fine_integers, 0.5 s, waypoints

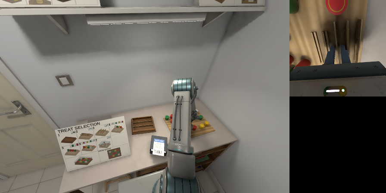R 451 -324 29, 0 -1 -100, -100 -5 0, 15. Base. Head -14 40. Camera 6 129 855, 74 -19 -64, -24 -97 0
45061,-32447,2901,22717,-21609,115,1545,0,0,0,-2452,6976

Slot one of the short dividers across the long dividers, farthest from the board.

45070,-32441,2916,22719,-21612,118,45,0,0,0,-2458,6977
